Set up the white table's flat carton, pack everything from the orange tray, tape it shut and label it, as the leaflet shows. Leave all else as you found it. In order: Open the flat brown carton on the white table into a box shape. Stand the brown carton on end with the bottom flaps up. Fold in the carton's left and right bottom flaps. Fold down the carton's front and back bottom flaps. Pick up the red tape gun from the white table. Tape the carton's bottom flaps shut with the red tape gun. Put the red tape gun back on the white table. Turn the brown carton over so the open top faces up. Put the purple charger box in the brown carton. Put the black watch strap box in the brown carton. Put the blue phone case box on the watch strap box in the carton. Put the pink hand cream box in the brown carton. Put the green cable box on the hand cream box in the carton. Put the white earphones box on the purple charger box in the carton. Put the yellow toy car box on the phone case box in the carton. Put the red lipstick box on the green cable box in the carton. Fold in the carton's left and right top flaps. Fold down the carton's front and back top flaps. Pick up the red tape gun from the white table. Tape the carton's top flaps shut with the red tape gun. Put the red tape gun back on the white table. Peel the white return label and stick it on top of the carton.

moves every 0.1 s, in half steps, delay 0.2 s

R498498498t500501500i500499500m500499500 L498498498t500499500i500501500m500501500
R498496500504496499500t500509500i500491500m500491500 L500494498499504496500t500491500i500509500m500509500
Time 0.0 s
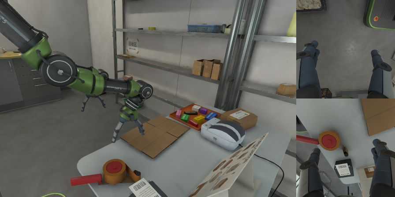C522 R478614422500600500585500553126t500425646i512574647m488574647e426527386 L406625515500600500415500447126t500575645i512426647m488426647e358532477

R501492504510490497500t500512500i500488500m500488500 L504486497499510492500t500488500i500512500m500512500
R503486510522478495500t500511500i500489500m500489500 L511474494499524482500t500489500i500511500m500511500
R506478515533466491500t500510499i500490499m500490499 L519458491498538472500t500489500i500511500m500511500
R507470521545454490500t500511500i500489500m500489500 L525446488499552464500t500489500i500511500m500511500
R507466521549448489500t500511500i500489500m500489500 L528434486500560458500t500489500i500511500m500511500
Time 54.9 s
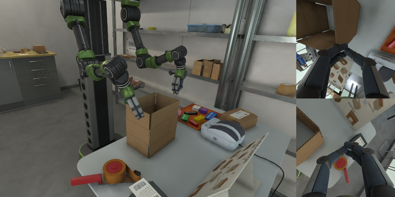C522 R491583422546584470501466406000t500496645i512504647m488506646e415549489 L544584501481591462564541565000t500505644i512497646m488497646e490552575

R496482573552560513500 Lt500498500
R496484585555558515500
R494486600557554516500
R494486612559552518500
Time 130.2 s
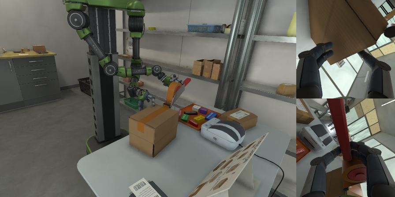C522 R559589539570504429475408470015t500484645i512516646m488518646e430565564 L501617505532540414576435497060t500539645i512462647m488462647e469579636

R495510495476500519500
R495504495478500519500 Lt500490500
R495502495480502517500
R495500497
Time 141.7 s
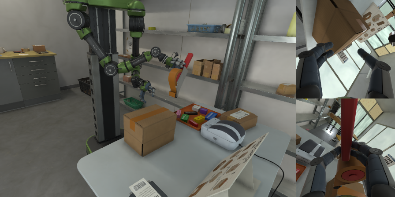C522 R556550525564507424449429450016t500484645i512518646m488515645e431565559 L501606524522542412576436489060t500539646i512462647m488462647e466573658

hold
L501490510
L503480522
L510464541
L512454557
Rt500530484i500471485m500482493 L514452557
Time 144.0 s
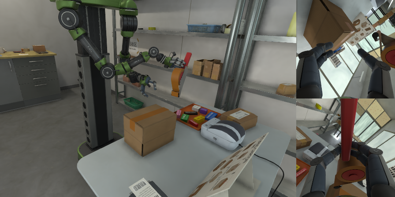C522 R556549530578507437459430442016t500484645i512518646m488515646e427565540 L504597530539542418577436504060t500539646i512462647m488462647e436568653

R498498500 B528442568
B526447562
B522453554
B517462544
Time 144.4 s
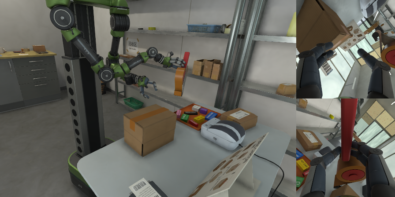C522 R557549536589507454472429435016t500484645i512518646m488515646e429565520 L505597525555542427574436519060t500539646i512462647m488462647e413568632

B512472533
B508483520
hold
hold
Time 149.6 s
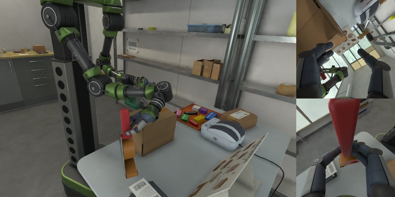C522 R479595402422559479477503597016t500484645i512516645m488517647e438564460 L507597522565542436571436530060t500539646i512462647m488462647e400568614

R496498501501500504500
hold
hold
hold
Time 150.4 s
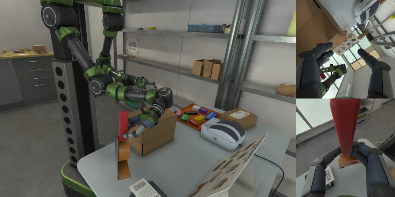C522 R477596401418553479476500597016t500484645i512516645m488517647e438563460 L507597522565542436571436530060t500539646i512462647m488462647e400568614

R515506508502500498500
R526512512501500496500
R535516517501500494500
R541518518503500492500
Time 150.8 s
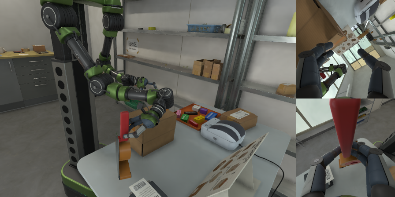C522 R479597401418554480476499597016t500484645i512516645m488517647e440562460 L507597522565542436571436530060t500539646i512462647m488462647e400568614

R543520520503500492500i500476489
R543520520503500492500
R539522519503500492500
R535520517503500490500
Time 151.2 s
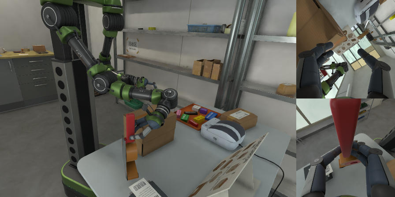C522 R486601404420557481476499597016t500484645i512517645m488517647e445559460 L507597522565542436571436530060t500539646i512462647m488462647e400568614

R520520513504500487500
R499516504504500483500
R473516496505500479500
R448512487507500475500
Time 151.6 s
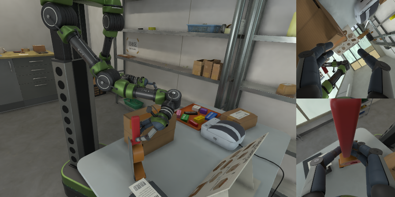C522 R491605406424562481476499597016t500484645i512517645m488517647e447557460 L507597522565542436571436530060t500539646i512462647m488462647e400568614

R431510483508500473500
R423512481508500471500
R422516479508500471500
R425520480508500471500
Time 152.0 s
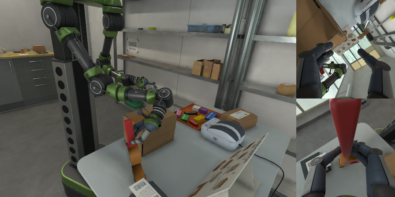C522 R484607405432572484476499597016t500484645i512517645m488517647e438564461 L507597522565542436571436530060t500539646i512462647m488462647e400568614

R426524480508500471500i500476490m500476488
R426528480508500471500
R428532480508500471500
R429538482508500471500
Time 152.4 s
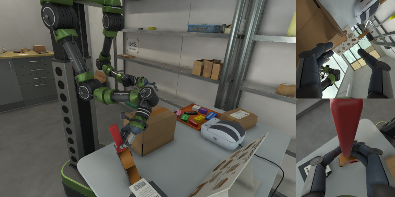C522 R471612401447584487476499597016t500484645i512517646m488517647e419574463 L507597522565542436571436530060t500539646i512462647m488462647e400568614

R433542483506500473500
R437548485506500473500
R443554484508500473500t500528486i500474488m500474488
R447556483508500473500
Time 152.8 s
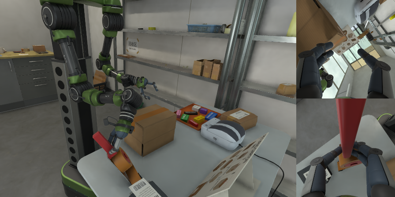C522 R461617398459591490475500597016t500485644i512518646m488518646e409577466 L507597522565542436571436530060t500539646i512462647m488462647e400568614

R451556485508500473500
R452556487506500473500t500527486i500472486m500473487
R454554488507500475500
R458554490507500477500
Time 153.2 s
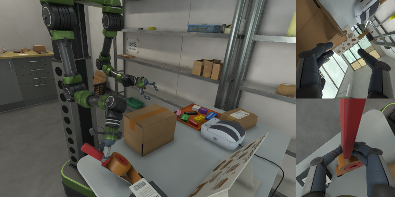C522 R454625396474596494475499597016t500486644i512519647m488518646e399579470 L507597522565542436571436530060t500539646i512462647m488462647e400568614

R466550491507500481500
R475548491506500483500
R481544493506500485500
R483544494504500487500
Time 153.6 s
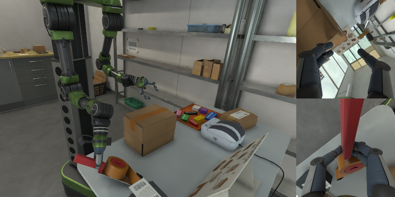C522 R447635394489599497475500597016t500486644i512519647m488518646e391580476 L507597522565542436571436530060t500539646i512462647m488462647e400568614

R485542496504500487500
R485540496504500487500t500526487i500470485m500474488
R485540496504500487500
R485540496505500489500
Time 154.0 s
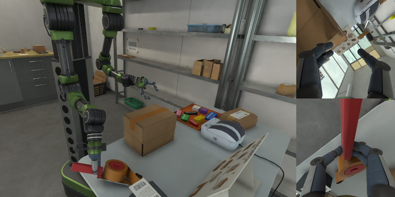C522 R445641393497600499475500597016t500486644i512519647m488518646e389580477 L507597522565542436571436530060t500539646i512462647m488462647e400568614

R485542496505500489500
R487542496505500489500
R488538498503500490500
R490530499503500492500m500477490
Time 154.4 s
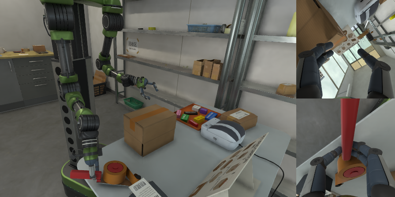C522 R443648392505600502475499597016t500485645i512518647m488516645e388580479 L507597522565542436571436530060t500539646i512462647m488462647e400568614

R492520499
Rt500529485i500473486m500480492
R498504500
hold
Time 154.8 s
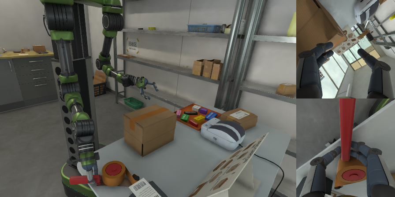C522 R442652392510599504476499597016t500483645i512517647m488515644e388580479 L507597522565542436571436530060t500539646i512462647m488462647e400568614

hold
R500498500500500500500
hold
hold
Rt500530484i500473486m500481493
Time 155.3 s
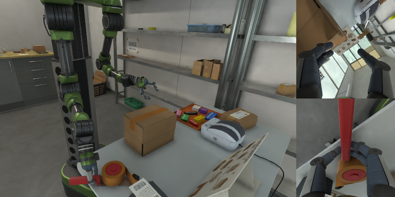C522 R442652392511599504476499597016t500483645i512517647m488515644e388580479 L507597522565542436571436530060t500539646i512462647m488462647e400568614

R500498500500500500500
hold
hold
hold
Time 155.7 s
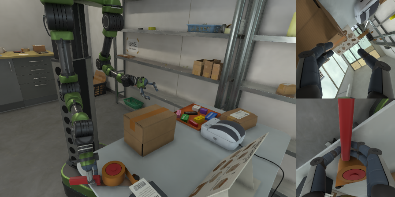C522 R442652391512599504476499597016t500484645i512517647m488515644e388580479 L507597522565542436571436530060t500539646i512462647m488462647e400568614

R498500502t500522490i500480491m500486496
Rt500507498i500494498m500496499
Rt500499500i500501500m500501500
Rt500498500i500502500m500502500
Rt500497500i500503500m500503500
Rt500496499i500504499m500504500
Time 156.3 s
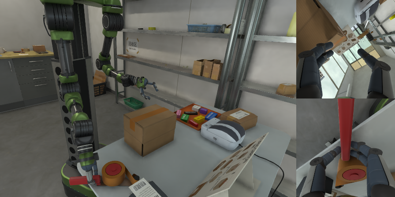C522 R442652392512599504476499597019t500481646i512519647m488517644e388580479 L507597522565542436571436530060t500539646i512462647m488462647e400568614

Rt500485499i500512499m500515501
Rt500487500i500511500m500513502
Rt500491500
hold
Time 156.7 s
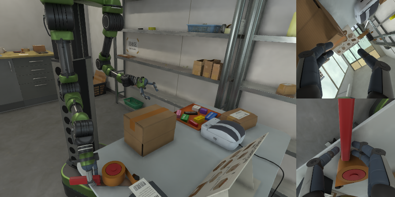C522 R442652392511599504476499597041t500470645i512528646m488528645e388580479 L507597522565542436571436530060t500539646i512462647m488462647e400568614

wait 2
R500492502498500502500
R498484502498498502500
R498464502
R496444503
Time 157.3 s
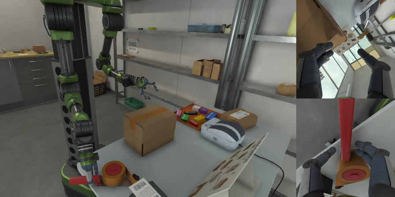C522 R442652392511599504476499597047t500467645i512531647m488531646e388580479 L507597522565542436571436530060t500539646i512462647m488462647e400568614

R496426501
R496418503500502500500t500504500i500496500m500496500
R501418506498508498500t500505500i500495500
R510422515497518494500t500505500i500495500m500496500
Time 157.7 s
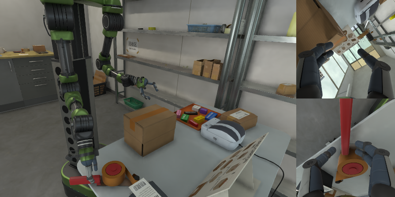C522 R442643392510599503475500597047t500467645i512531647m488531646e387580481 L507597522565542436571436530060t500539646i512462647m488462647e400568614

R526430527494534489500t500505500i500495500m500496500
R540438537492548483500t500505500i500495500m500496500
R549444544489556477500t500505500i500495500m500496500
R551448549484558472500t500505500i500495500m500496500
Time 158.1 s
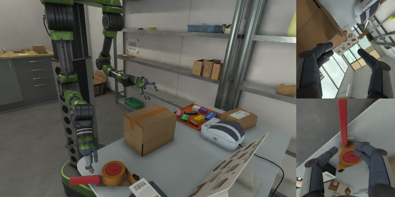C522 R444631394514599500486502599036t500473645i512525647m488526646e385580483 L507597522565542436571436530060t500539646i512462647m488462647e400568614

R553450549479554465500t500505500i500495500m500496500
R554452551474550461500t500505500i500495500m500496500
R553452549472544456500t500505500i500495500m500496500
R551454549471538452500t500505500i500495500m500496500
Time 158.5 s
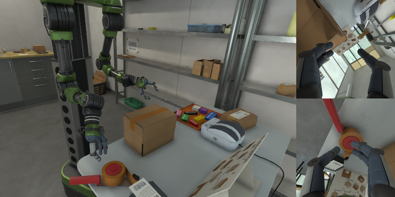C522 R452623401526595485517511598025t500479645i512520647m488522646e378579487 L507597522565542436571436530060t500539646i512462647m488462647e400568614

R551454547468532446500t500505500i500495500m500496500
R551456547468526444500t500505500i500495500m500496500
R549458546467518440500t500505500i500495500m500496500
R549460546469510436500t500505500i500495500m500496500
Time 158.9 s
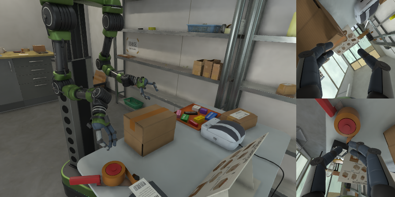C522 R460616407541584466539518590015t500484645i512515647m488518646e372578489 L507597522565542436571436530060t500539646i512462647m488462647e400568614

R547460544470504433500t500505500i500495500m500496500
R549460544472498431500t500505500i500495500m500496500
R546462542476490429500t500505500i500495500m500496500
R546462540478484428500m500496500
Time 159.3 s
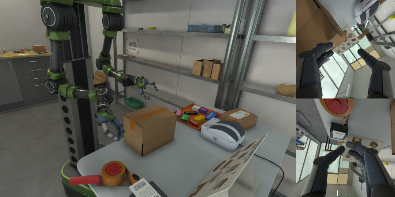C522 R469609415564556447553518583003t500491646i512509647m488513646e361576488 L507597522565542436571436530060t500539646i512462647m488462647e400568614

R544466538482480430500m500496501
R542468537485478435500m500496501
R532474530490480447500m500495500
R523480521492484461500t500506497i500494498m500496498
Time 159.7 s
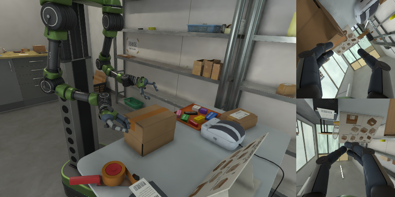C522 R477602421583521448552508585000t500494646i512505647m488509647e358575486 L507597522565542436571436530060t500539646i512462647m488462647e400568614

R514488512t500512494i500490495m500492495
Rt500517490i500485492m500488493
Rt500517490i500485492m500488494
Rt500514492i500487494m500490495
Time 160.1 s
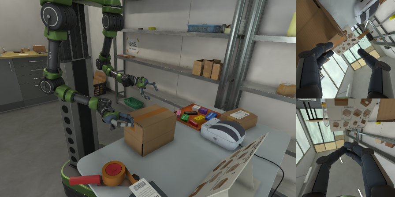C522 R481599424589502454546502589000t500497644i512503646m488504645e359575486 L507597522565542436571436530060t500539646i512462647m488462647e400568614

Rt500507496i500493497m500495498
Rt500501500i500498499m500501500
Rt500498501i500500499m500502501 B500501499
Rt500499500i500500499 B500507491
Rm500501500 B500518476
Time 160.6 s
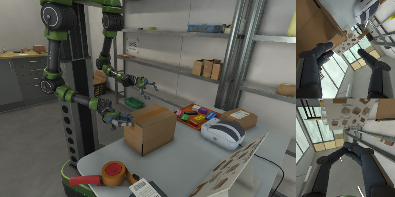C522 R481599424589501455545502589000t500497644i512504646m488505646e359575486 L507597522565542436571436530060t500539646i512462647m488462647e400568614

Ri500499500 B500531459
B501542445
B502550435
Rm500499500 B502555430
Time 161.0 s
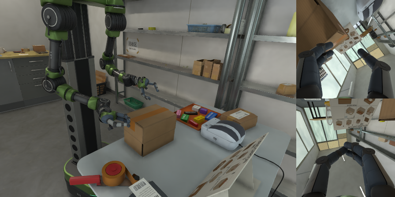C522 R475599424585501447552501585000t500496644i512504646m488506646e358575494 L508597519559542431573436524060t500539646i512462647m488462647e407568619

B502555430
B502550434
B502542443
B501532456
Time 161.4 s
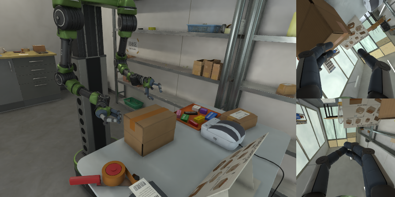C522 R461598432572501430570502572000t500496644i512504646m488506646e362575527 L514597518543542420576436507060t500539646i512462647m488462647e440568636

B500520473
hold
hold
hold
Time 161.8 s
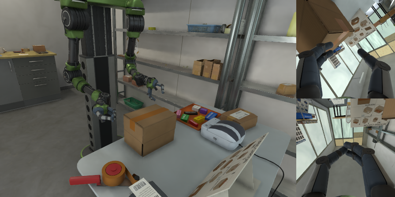C522 R455598435565501424576502565000t500496644i512504646m488506646e366575538 L516597515535542416577436500060t500539646i512462647m488462647e453568640

hold
hold
hold
hold
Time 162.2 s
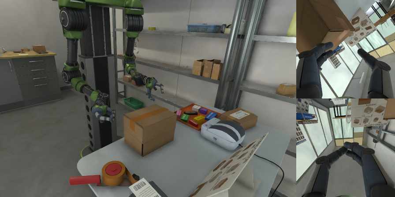C522 R454599434565501424576502565000t500496644i512504646m488506646e365575538 L515597514536542416577436501060t500539646i512462647m488462647e452568640

hold
hold
R506508499500496500500 L514500500497498505500t500498500i500502500m500502500
R518518497500490500500 L533500503489498510500t500495500i500505500m500505500
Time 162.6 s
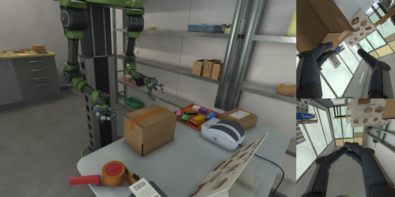C522 R455599434565501424576502565000t500496644i512504646m488506646e365575538 L516597515535542416577436501060t500539646i512462647m488462647e452568640

R538536497500480500500 L563500505480494515500
R558552494500470498500 L588500508473492522500t500495500i500505500m500505500
R576570491502460498500 L602500508469492527500t500495500i500505500m500506500
R587578488502456498500 L606504507468492529500t500495500i500505500m500506500
